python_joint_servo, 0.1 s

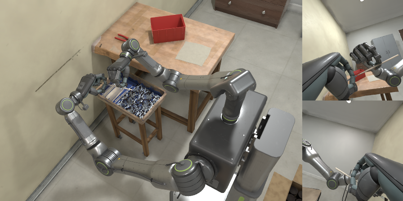R joints 56 11 89 102 -89 -22, 592 14 546, -35 67 -65, 6 71 70, 0, tips 20 46 129, 23 63 130, 8 54 74, -12 51 67, -26 50 61. L joints 58 15 75 99 -85 -27, 690 12 521, -26 -72 -64, -25 70 -67, 0, tips 21 -48 128, 23 -63 131, 8 -53 75, -12 -51 67, -26 -50 61. Torso joints 640. Camera -52 648 1601, 36 -49 -80, -85 -53 -6
right.servo_j([0.974, 0.199, 1.552, 1.788, -1.556, -0.378])
right.gripper.move(0.000)
right.move_thumb(0.020, 0.046, 0.129)
right.move_index(0.023, 0.063, 0.130)
right.move_middle(0.008, 0.054, 0.074)
right.move_ring(-0.012, 0.051, 0.067)
right.move_little(-0.026, 0.050, 0.061)
left.servo_j([1.015, 0.267, 1.305, 1.720, -1.477, -0.474])
left.gripper.move(0.000)
left.move_thumb(0.021, -0.048, 0.128)
left.move_index(0.023, -0.063, 0.131)
left.move_middle(0.008, -0.053, 0.075)
left.move_ring(-0.012, -0.051, 0.067)
left.move_little(-0.026, -0.050, 0.061)
torso.move(0.640)

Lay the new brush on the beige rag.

right.servo_j([0.973, 0.199, 1.552, 1.788, -1.555, -0.376])
right.move_thumb(0.024, 0.066, 0.117)
right.move_index(0.026, 0.045, 0.116)
right.move_ring(-0.012, 0.051, 0.066)
left.servo_j([1.012, 0.266, 1.311, 1.721, -1.476, -0.469])
left.move_thumb(0.026, -0.069, 0.113)
left.move_index(0.026, -0.045, 0.118)
left.move_middle(0.008, -0.053, 0.076)
left.move_little(-0.025, -0.049, 0.061)
